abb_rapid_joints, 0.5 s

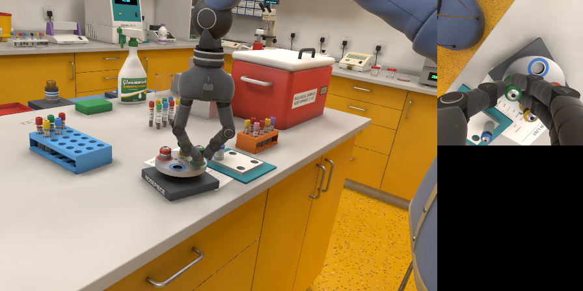R joints 118 22 -107 122 -71 19 165, 597 1 90, -1 0 -100, 92 40 -1, 9, tips 0 -16 176, 15 9 176, -15 21 178. Torso joints 618. Base. Camera 298 658 380, 34 -87 -36, -91 -40 10
MoveAbsJ [117.9,22.0,-107.0,121.5,-71.4,19.0,165.4], vmax, fine, tool0;
g_MoveTo 8.8;
Set_thumb [0.0,-16.0,176.2];
Set_index [15.2,9.1,175.9];
Set_middle [-15.2,21.4,178.5];
Set_torso [617.7];
Set_base [0.0,0.0,0.0];

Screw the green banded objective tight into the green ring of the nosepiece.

MoveAbsJ [118.2,22.0,-106.9,121.4,-71.7,19.3,164.3], vmax, fine, tool0;
g_MoveTo 6.7;
Set_thumb [0.0,-16.1,176.2];
Set_index [15.2,9.3,175.6];
Set_base [0.1,-0.1,0.0];
